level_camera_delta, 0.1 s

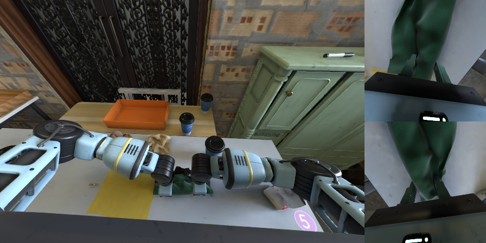R 67 613 185, 0 100 0, 1 0 100, 45. L -63 615 180, 1 100 0, -1 0 -100, 46. Base. Head 3 45. Camera 629, 0 71 71, 100 0 0

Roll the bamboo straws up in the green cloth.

R500500500500500500497 L500501500500500500497 B500500500
